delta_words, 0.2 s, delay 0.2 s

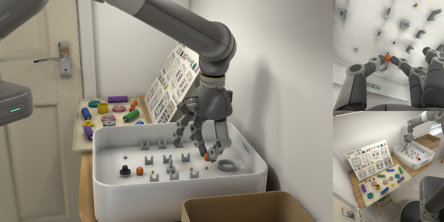R 105 450 953, -3 100 4, -57 -5 82, 12, tips 0 -21 176, 30 94 176, 0 15 178, -30 96 176. Base. Camera 539, 0 34 94, 100 0 0

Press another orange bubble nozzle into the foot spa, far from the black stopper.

R left 1 down 19 away 3 close 12t500510497i500501500m500485494r500500500 B500500500
